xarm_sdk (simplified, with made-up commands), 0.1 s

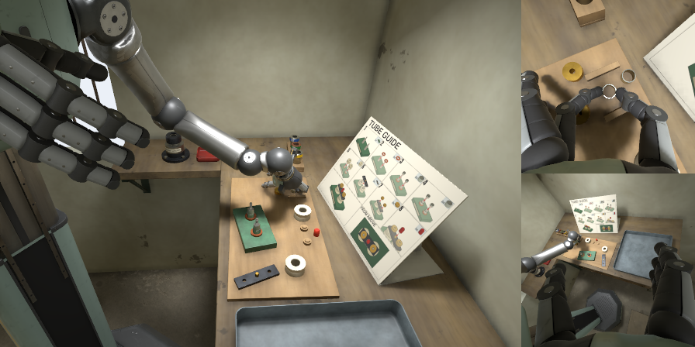R 439 -47 572, 35 71 -61, 82 -55 -17, 126, tips 0 -75 145, 23 74 147, 0 74 147, -23 74 147. L 372 620 29, -3 61 -79, 100 6 0, 17, tips 0 20 145, 23 -97 133, 0 -15 146, -23 -98 133. Base. Camera 707 -227 695, -40 73 -56, 87 49 3
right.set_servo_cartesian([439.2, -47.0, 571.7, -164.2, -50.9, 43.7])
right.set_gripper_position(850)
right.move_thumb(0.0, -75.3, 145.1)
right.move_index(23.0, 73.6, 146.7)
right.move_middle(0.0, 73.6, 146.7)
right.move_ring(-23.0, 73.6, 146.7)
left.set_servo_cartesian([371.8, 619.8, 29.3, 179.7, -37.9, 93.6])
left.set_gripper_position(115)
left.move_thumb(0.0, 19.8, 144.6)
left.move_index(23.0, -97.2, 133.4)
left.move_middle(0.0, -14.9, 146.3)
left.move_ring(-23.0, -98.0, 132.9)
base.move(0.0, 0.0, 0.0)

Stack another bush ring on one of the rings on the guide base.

right.set_servo_cartesian([439.2, -47.0, 571.7, -164.2, -50.9, 43.8])
left.set_servo_cartesian([372.0, 620.7, 41.4, 179.7, -37.9, 93.6])
left.set_gripper_position(16)
left.move_thumb(0.0, 11.8, 142.6)
left.move_index(23.0, -90.2, 138.4)
left.move_middle(0.0, -3.9, 142.3)
left.move_ring(-23.0, -92.7, 137.4)
base.move(-0.1, -0.1, 0.0)
